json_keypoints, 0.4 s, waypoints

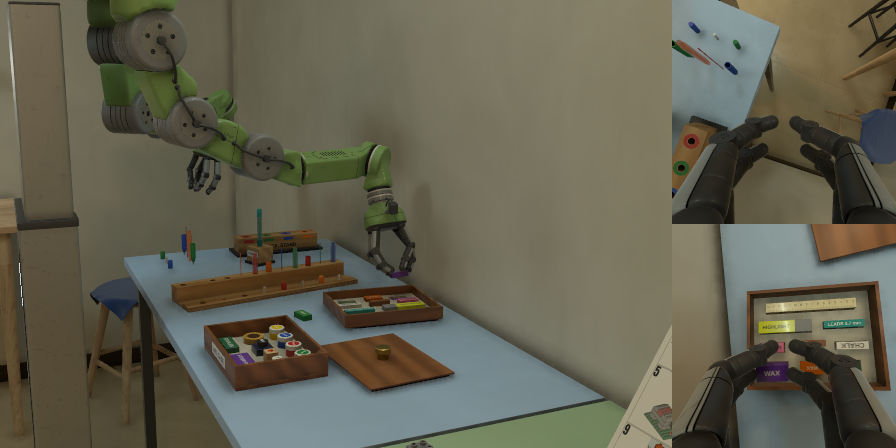R 604 -204 94, 3 -40 -91, -99 11 -8, 10, tips 18 -13 146, 18 13 147, -18 10 147, -18 -40 147. L 341 561 173, -31 -4 -95, -32 94 6, 11, tips 18 13 147, 18 -14 147, -18 -26 147, -18 28 147. Base. Camera -189 -1735 572, 38 90 -21, 92 -39 1
{"right": {"points": [600.9, -155.1, 203.8, 619.3, -205.3, 95.4, 589.5, -201.8, 92.9], "thumb": [18.4, -13.1, 146.5], "index": [18.4, 13.1, 146.8], "middle": [-18.4, 10.1, 147.0], "ring": [-18.4, -40.5, 146.9]}, "left": {"points": [378.3, 566.5, 286.9, 336.3, 576.3, 173.9, 346.4, 546.7, 171.9], "thumb": [18.4, 13.2, 146.7], "index": [18.4, -14.2, 146.9], "middle": [-18.4, -26.0, 146.6], "ring": [-18.4, 27.8, 147.1]}, "base": [0.0, 0.0, 0.000]}

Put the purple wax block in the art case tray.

{"right": {"points": [603.6, -154.3, 202.3, 621.7, -204.5, 93.8, 592.2, -201.1, 91.4], "thumb": [18.4, -13.4, 146.5], "middle": [-18.4, -4.4, 140.7], "ring": [-18.4, -26.1, 145.1]}, "left": {"points": [381.5, 567.0, 285.3, 339.2, 576.9, 172.3, 349.3, 547.2, 170.3], "thumb": [18.4, 12.5, 147.1], "index": [18.4, -14.0, 146.8], "middle": [-18.4, -26.1, 146.6], "ring": [-18.4, 27.3, 147.7]}, "base": [0.2, 0.0, 0.000]}
